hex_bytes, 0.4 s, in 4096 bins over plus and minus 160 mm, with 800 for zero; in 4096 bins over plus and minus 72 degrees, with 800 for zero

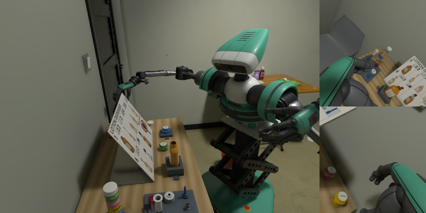R -284 463 1165, -37 90 -23, -69 -43 -59, 60, tips 15 9 124, 24 84 126, 7 84 125, -10 40 66, -21 39 60. L 323 318 547, -74 35 58, 54 -21 81, 96, tips 15 12 123, 21 -106 124, 4 -106 125, -13 -107 122, -28 -104 102. Base. Camera 623, -3 41 91, 100 6 0

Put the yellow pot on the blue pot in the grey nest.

8EC936BBDA338497EE5E9800800800800800800800800800800800800800800800800800800800800800000800800800800800800800800800800800800800800800800800800
